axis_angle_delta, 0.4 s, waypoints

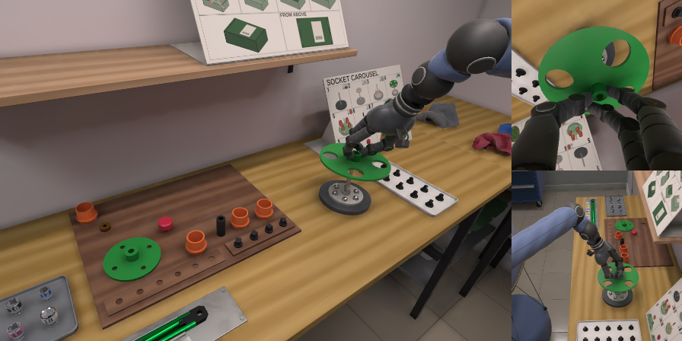R 759 -293 163, 48 1 -88, 36 91 21, 4, tips 0 -17 176, 15 24 178, -15 -6 172. Base. Camera 262 327 574, 71 -43 -55, -48 -87 6

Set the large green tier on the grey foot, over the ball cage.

position: -0.1 0.1 -3.6; gripper: 0.0; thumb: 0.0 1.7 -0.7; index: 0.0 -2.7 -1.1; middle: 0.0 -0.4 -0.3
base: 0.0 0.0 0.0
